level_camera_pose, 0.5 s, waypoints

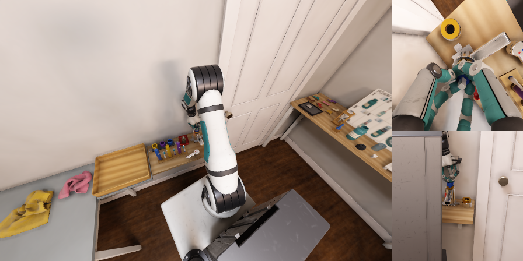R 6 760 655, 21 97 9, -92 23 -33, 22, tips 0 -10 142, 9 -14 142, 23 -6 140, 15 17 137, -5 10 138. Camera 900, 0 78 63, 100 0 0
R501690414521597509408523467022t500500500i500500500m500500500r500500500l500500500

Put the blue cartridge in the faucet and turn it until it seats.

R502693414521597509408523467037t500529475i463522458m459481460r503459465l534493465
